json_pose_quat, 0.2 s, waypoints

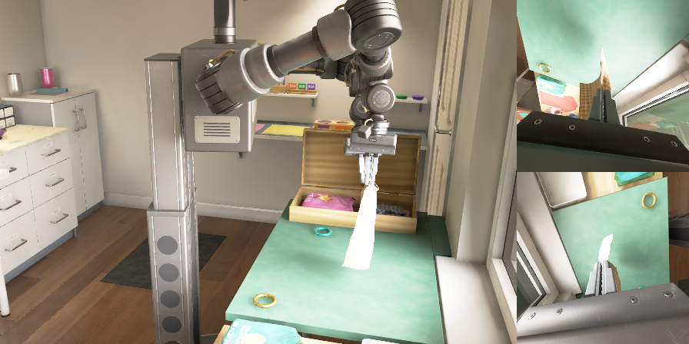R 439 -216 321, -4 -9 -99, -97 24 1, 2. L 457 -39 263, 3 -45 -89, 100 5 0, 2. Base. Camera 209 -1473 742, -4 95 -31, 100 4 1
{"right": {"position": [0.439, -0.216, 0.321], "rotation": [0.044, 0.618, -0.785, 0.025], "gripper": 0.002}, "left": {"position": [0.457, -0.039, 0.263], "rotation": [0.171, 0.670, 0.704, -0.160], "gripper": 0.002}, "base": [0.000, 0.000, 0.000]}

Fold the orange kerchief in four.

{"right": {"position": [0.435, -0.204, 0.315], "rotation": [0.014, 0.621, -0.783, -0.008], "gripper": 0.003}, "left": {"position": [0.463, -0.010, 0.277], "rotation": [0.118, 0.712, 0.680, -0.129], "gripper": 0.003}}
